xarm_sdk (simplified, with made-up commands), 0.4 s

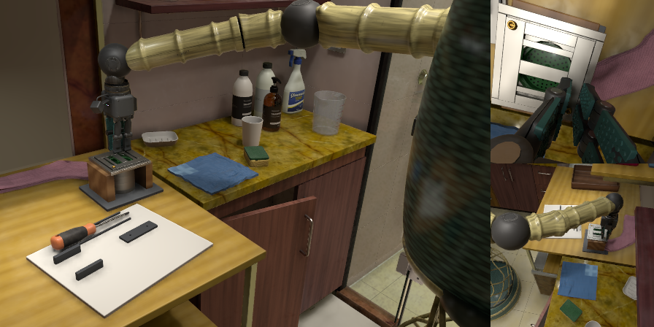R 970 -64 121, 1 2 -100, 97 -24 0, 14. Base. Camera 61 724 635, 48 -76 -43, -83 -56 6
arm.set_servo_cartesian([970.4, -64.1, 120.6, 179.9, -1.0, 76.3])
arm.set_gripper_position(106)
base.move(0.0, 0.0, 0.0)

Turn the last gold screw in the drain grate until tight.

arm.set_servo_cartesian([956.7, -67.1, 120.9, 179.5, -1.0, 124.5])
base.move(0.1, 0.0, 0.0)
